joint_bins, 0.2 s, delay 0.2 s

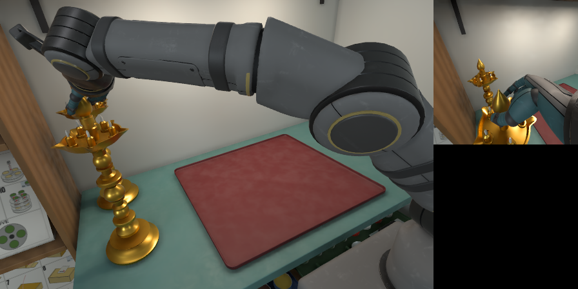R joints -75 40 -37 48 -23 58 119, 501 453 1254, 51 56 -65, 74 -67 0, 27, tips 13 12 104, 13 66 105, 5 36 61. Torso joints 588. Base. Camera -20 394 1378, 82 -33 -47, -42 -90 -10

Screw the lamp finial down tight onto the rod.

112 109 121 154 118 124 133 124 128 120 128 127 135 128 128 128 128 128 128 128 128
